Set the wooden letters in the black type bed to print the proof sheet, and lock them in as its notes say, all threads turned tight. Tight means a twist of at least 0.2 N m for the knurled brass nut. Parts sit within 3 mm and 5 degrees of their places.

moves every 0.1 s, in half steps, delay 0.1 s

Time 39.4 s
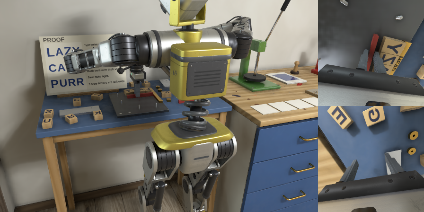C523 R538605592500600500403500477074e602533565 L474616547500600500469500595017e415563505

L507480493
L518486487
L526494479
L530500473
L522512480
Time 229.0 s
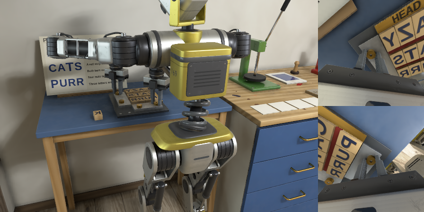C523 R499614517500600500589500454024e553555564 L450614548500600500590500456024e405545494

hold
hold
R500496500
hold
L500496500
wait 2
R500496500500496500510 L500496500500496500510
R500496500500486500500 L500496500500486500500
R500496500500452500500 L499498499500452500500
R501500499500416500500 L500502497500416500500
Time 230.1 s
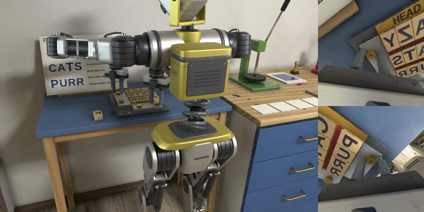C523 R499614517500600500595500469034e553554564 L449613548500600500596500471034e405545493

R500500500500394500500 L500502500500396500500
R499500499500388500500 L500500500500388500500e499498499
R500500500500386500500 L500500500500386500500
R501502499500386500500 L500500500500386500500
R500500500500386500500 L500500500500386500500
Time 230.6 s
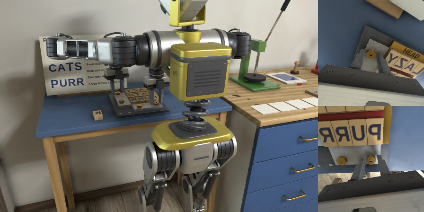C523 R499614517500600500576500565034e552550564 L449614548500600500575500566034e404546493

R500500500500386500500 L500500500500386500500
R500500500500386500500 L501502499500386500500e499500499
R500500500500386500500 L500500500500386500500
R500500500500388500500 L500500500500388500500
R500500500500388500500 L500500500499388499500
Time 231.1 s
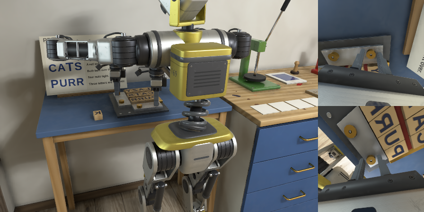C523 R499614517500600500482500598034e551546564 L449614548500600500481500598034e404548493

R500500500500386500500 L500500500499386499500e500502500
R500500500500386500500 L500500500500386500500
R500500500500386500500 L500500500500386500500
R500500500499386499500 L500500500500386500500
R500500500499386499500 L500500500500386500500e501502501
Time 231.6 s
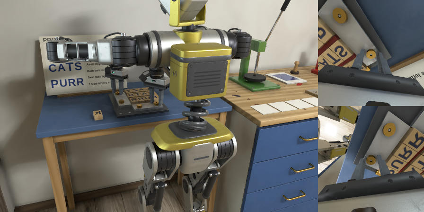C523 R499614517500600500406500533034e550543564 L449614548500600500405500532034e404549492

R500500500500386500500 L500500500500386500500
R500500500500386500500 L500500500500386500500
R500500500500388500500 L500502500500388500500
R500500500500388500500 L500502500500388500500e500502500
R500500500500386500500 L500500500500386500500
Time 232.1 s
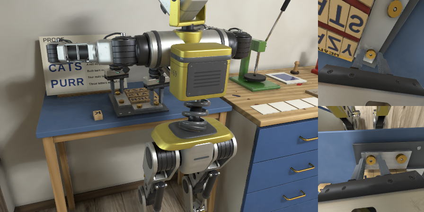C523 R499614517500600500424500435034e550540564 L449614548500600500425500434034e405551492

R500500500500386500500e494482497 L500498500500386500500
R500500500499386499500 L500500500500386500500
R500500500499386499500 L500500500501386499500
R500500500500394500500 L500502500500394500500
R500500500500434500500 L500500500500434500500
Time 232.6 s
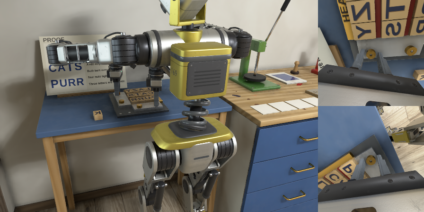C523 R499614517500600500517500401034e549537563 L449614548500600500519500402034e405552492

R500500500500476500500 L501500499500476500500
hold
hold
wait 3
R500502500 L500502500
hold
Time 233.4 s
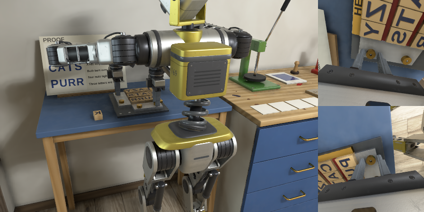C523 R499614517500600500527500404034e549537563 L449614548500600500529500404034e405553492

hold
hold
R500500500500502500484 L500500500500502500483
R500500500500510500500 L500500500500510500500
R500500500500538500500 L500500500500538500500e500492503
R500500500500570500500 L500500500500570500500
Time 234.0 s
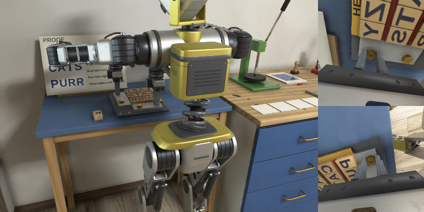C523 R499614517500600500515500401024e549537563 L449614548500600500517500401024e405552492

R500500500500598500500 L500500500500598500500
R500500500500614500500 L500500500500614500500
R500500500500620500490 L500500500500620500490e500490503
R500500500500620500500 L500500500500622500500
R500500500500622500500 L500500500500622500500
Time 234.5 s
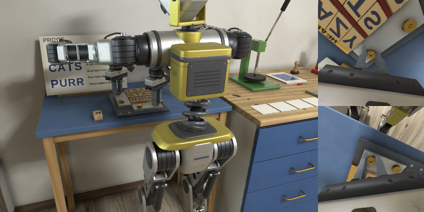C523 R499614517500600500424500435024e550540564 L449614548500600500425500434024e405551492

R500500500500622500500 L500500500500620500500
R500500500501622499500 L500500500500620500500e501488504
R500500500501622499500 L500500500500622500500
R500500500500620500500 L500498500500622500500
R500500500500620500500 L500498500500622500500
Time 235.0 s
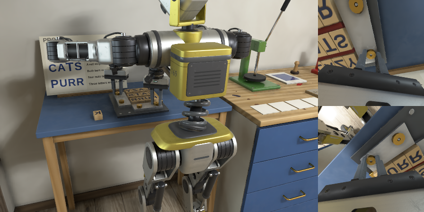C523 R499614517500600500408500540024e551543564 L449614548500600500408500538024e405549493

R500498500500622500500e504506502 L500498500500622500500
R500498500500622500500 L500498500500622500500
R500498500500622500500 L500498500500622500500
R500498500501622499500 L500498500500622500500
R500498500501622499500 L500498500500622500500e499488501
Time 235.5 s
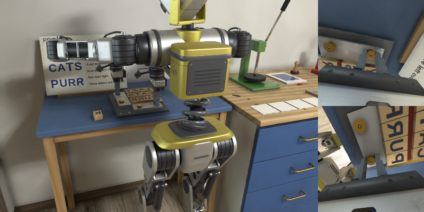C523 R499614517500600500496500600024e551547564 L450614548500600500495500600024e405548493

R500498500500622500500 L500498500500620500500
R500498500500622500500e503510500 L500498500500620500500
R500498500500620500500 L500498500500622500500
R500498500500620500500 L500498500500622500500
R500498500501622499500 L500498500500622500500
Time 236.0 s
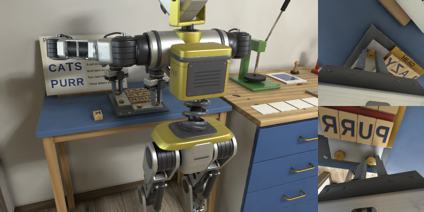C523 R499614517500600499588500547024e553551564 L449614548500600500588500548024e405547493

R500498500501620499500 L500498500500620500500e499494499
R500498500500610500500 L500498500500608500500
R500498500500568500500 L500498500501568499500
R500498500500526500500 L500498500501526499500
hold
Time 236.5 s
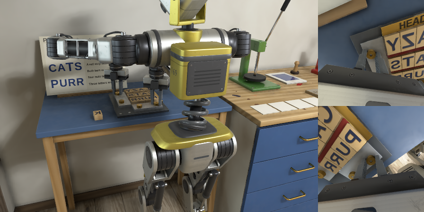C523 R499614517500600500597500474024e553555564 L449615548500600500597500476024e405546493

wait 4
R500496500 L500496500
hold
hold
R500496500500496500510 L500496500500496500510
R500496500500486500500 L500496500500488500500
R500496500500450500500 L500498500500450500500e501492504
R501500499500412500500 L500502500500412500500
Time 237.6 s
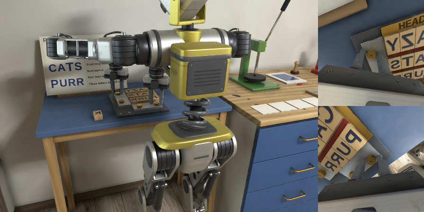C523 R499614517500600500598500482034e553554564 L449614548500600501599500484034e404545493

R501502499500390500500 L500500500500390500500
R500500500500384500500e494474500 L500500497499384499500
R500502500500382500500 L500502500499382499500
R500500500500380500500 L500502500500380500500
R500500500500380500500 L500502500499382501500
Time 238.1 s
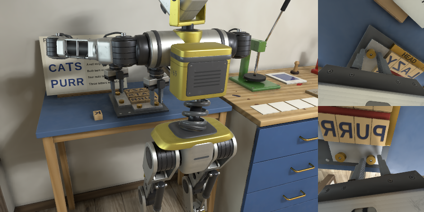C523 R499614517500600500566500575034e552549564 L449614548500600500565499576034e404546493

R500500500500382500500 L500498500500382500500
R500500500500382500500 L500500500500382500500
R500500500500382500500 L500500500500382500500e500502500
R500500500500382500500 L500500500500382500500
R500500500500382500500 L500500500500380500500
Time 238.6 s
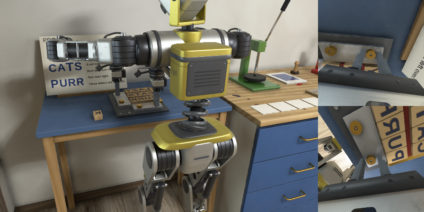C523 R499614517500600500464500593034e551545564 L449614548500600500462500593034e405548493

R500500500500382500500 L500500500499380499500
R500500500499382499500 L500500500500382500500e500502500
R500500500499382499500 L500500500500382500500
R500500500500382500500 L500500500500382500500
R500500500500380500500 L500500500500382500500e500502500
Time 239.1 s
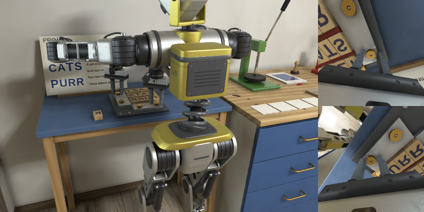C523 R499614517500600500401500511034e550542564 L449614548500600500400500509034e405550493

R500500500500380500500 L500500500500382500500
R500500500500382500500 L501500499501382499500
R500500500500382500500 L500502500500382500500
R500500500499382499500 L500500500500382500500e500502500
R500500500499382499500 L500500500500380500500
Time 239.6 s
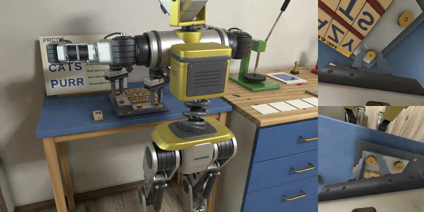C523 R499614517500600500445500416034e549539564 L449614548500600500446500416034e405551492

R500500500500382500500 L500500500500380500500
R500500500500390500500 L500500500500390500500
R500500500500430500500 L500500500501430499500
R500500500500474500500 L500500500
L500500500500496500500
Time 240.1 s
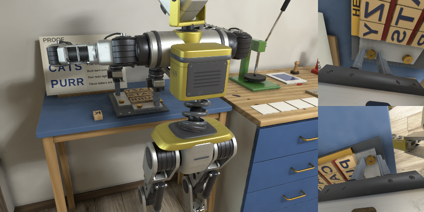C523 R499614517500600500527500404034e549538564 L449614548500600500529500404034e405553492

hold
hold
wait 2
R500502500 L500502500
hold
hold
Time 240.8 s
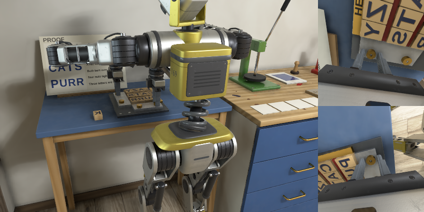C523 R499614517500600500527500404034e549538564 L449614548500600500529500404034e405553492

hold
R500500500500502500484 L500500500500504500484
R500500500500510500500 L500500500500512500500
R500500500500540500500 L500500500500538500500e500488503
R500500500500570500500 L500500500500570500500
R500500500500596500500e500500500 L500500500500596500500
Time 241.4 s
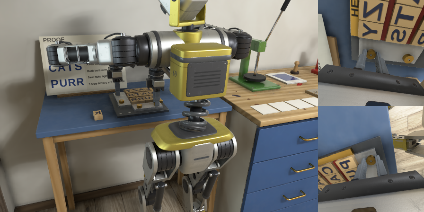C523 R499615517500600500508500400024e549538564 L449615548500600500510500400024e405551492

R500500500500614500490 L500500500500612500500
R500500500500620500500 L500500500500620500490
R500500500500620500500 L500500500500622500500
R500500500500622500500 L500500500500622500500e501490504
R500500500500622500500 L500500500500622500500
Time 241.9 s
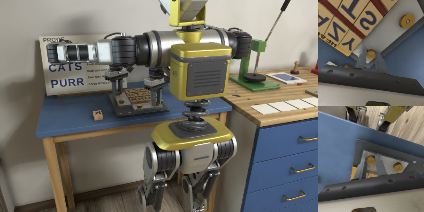C523 R499615517500600500418500443024e550540564 L449615548500600500418500442024e405550492

R500500500500622500500 L500500500500622500500
R500500500500622500500 L500500500500622500500
R500500500500622500500 L500500500500622500500e500490503
R500500500500622500500 L500500500500622500500
R500500500501620499500 L500500500500620500500
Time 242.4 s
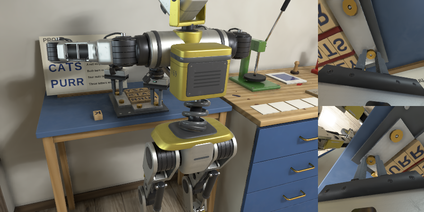C523 R499615517500600500414500550024e551544564 L449615548500600500413500549024e405549493

R500500500501620499500 L500500500500620500500
R500500500500622500500 L500500500500622500500e499494499
R500500500500622500500 L500500500500622500500
R500498500500622500500 L500500500500622500500
R500498500500622500500 L500500500500622500500e499494499
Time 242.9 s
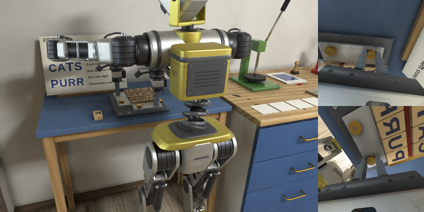C523 R499615517500600500507500600024e552548564 L449615548500600500506500600024e405548493

R500498500500622500500 L500500500500622500500
R500498500500622500500 L500500500500622500500
R500498500500622500500 L500498500500620500500e500490503
R500498500500620500500e501514499 L500498500500620500500
R500498500500618500500 L500498500500620500500
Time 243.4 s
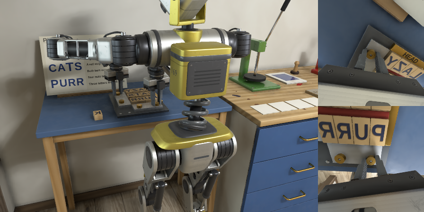C523 R499615517500600500593500536024e553553564 L449615548500600500592500539024e405546494

R500498500501610499500 L500498500500610500500
R500498500500570500500 L500498500500568500500
L500498500500526500500
R500498500500504500500
hold
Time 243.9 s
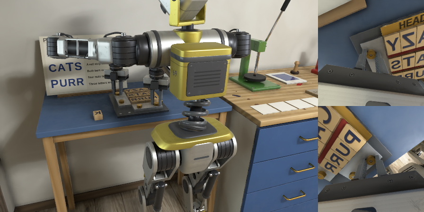C523 R499615517500600500597500474024e553556564 L449615548500600500597500475024e405545494

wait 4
R500496500
L500496500
hold
hold
R500496500500496500510 L500496500500496500510
R500496500500486500500 L500496500500486500500
R500498500500450500500 L499500499500450500500
R501502499500412500500 L499502499500412500500
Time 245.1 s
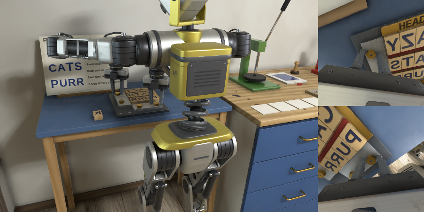C523 R499614517500600500598500482034e553555564 L449614548500600500599500484034e405545493

R500500500500392500500 L501502499500392500500
R500500500500386500500 L501500499500386500500e499500499
R500500500500382500500 L500500500500382500500
R501500499500382500500 L500500500500382500500
R500500500500382500500 L500500500500382500500
